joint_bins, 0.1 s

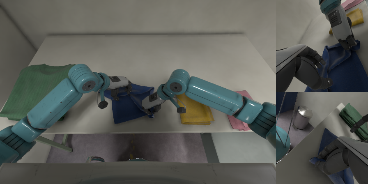R joints 46 31 -68 103 63 -68 -30, 370 -69 847, -1 -18 -98, 0 98 -18, 0, tips 18 41 123, 22 57 126, 4 55 125. L joints 29 27 -42 116 37 -73 3, 423 70 912, 2 -3 -100, -66 75 -3, 42, tips 15 -18 125, 21 -75 126, 4 -75 125. Torso joints 363. Base. Head 0 57. Camera 120 0 1406, 54 0 -84, 0 -100 0

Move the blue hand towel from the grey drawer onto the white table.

128 128 128 128 128 128 128 0 128 128 128 128 128 128 128 128 128 117 130 128 136 115 127 140 112 128 128 128 128 128 128 128 128 128 128 128 128 128 128 128
